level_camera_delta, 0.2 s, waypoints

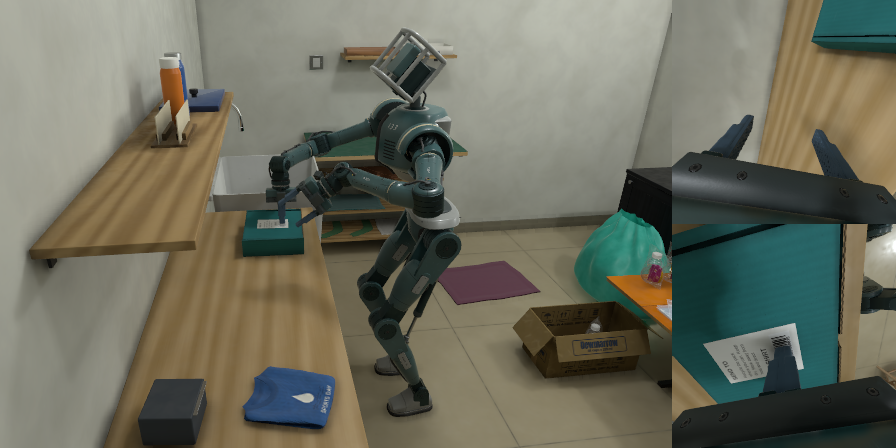R -199 789 1752, 2 99 -17, 99 0 10, 0. L -140 639 1473, -81 57 -11, 57 82 8, 80. Base. Camera 866, 0 42 91, 100 0 0

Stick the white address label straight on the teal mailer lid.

R499499500500500500500 L500501500500500500500 B500500500
